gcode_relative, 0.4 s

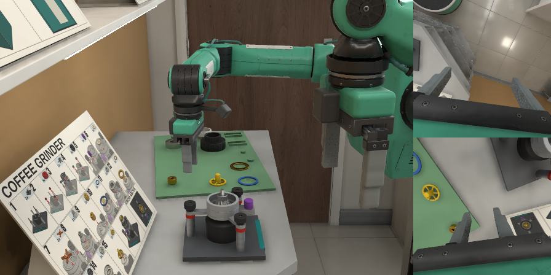R 579 2 999, 0 0 -100, 35 94 0, 41. L 430 559 1201, 0 0 -100, 0 100 0, 110. Camera 674 1087 1457, -12 -93 -34, -99 13 -3

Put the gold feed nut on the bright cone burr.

T1 G91 G1 X28.2 Y-90.1 Z-30.2 A0.1 B-0.2 C15.9 S41.3
T2 G91 G1 X0.1 Y-0.1 Z0.0
